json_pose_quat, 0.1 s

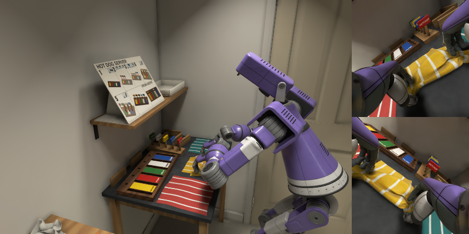R 491 -26 24, 3 1 -100, 95 31 3, 32, tips 15 23 124, 21 70 125, 4 70 125, -13 70 121. L 441 131 24, 3 1 -100, -95 -30 -3, 32, tips 15 -24 124, 21 -70 125, 4 -70 125, -13 -70 122. Base. Camera -155 1137 792, 58 -74 -34, -79 -61 -2
{"right": {"position": [0.491, -0.026, 0.024], "rotation": [0.010, 0.588, 0.809, 0.013], "gripper": 0.032, "thumb": [0.015, 0.023, 0.124], "index": [0.021, 0.070, 0.125], "middle": [0.004, 0.070, 0.125], "ring": [-0.013, 0.070, 0.121]}, "left": {"position": [0.441, 0.131, 0.024], "rotation": [0.013, -0.808, 0.589, -0.010], "gripper": 0.032, "thumb": [0.015, -0.024, 0.124], "index": [0.021, -0.070, 0.125], "middle": [0.004, -0.070, 0.125], "ring": [-0.013, -0.070, 0.122]}, "base": [0.000, 0.000, 0.000]}

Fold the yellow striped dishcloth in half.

{"right": {"position": [0.489, -0.027, 0.032], "thumb": [0.015, 0.024, 0.124], "ring": [-0.012, 0.071, 0.121]}, "left": {"position": [0.439, 0.130, 0.032], "thumb": [0.015, -0.023, 0.124], "ring": [-0.013, -0.071, 0.121]}}
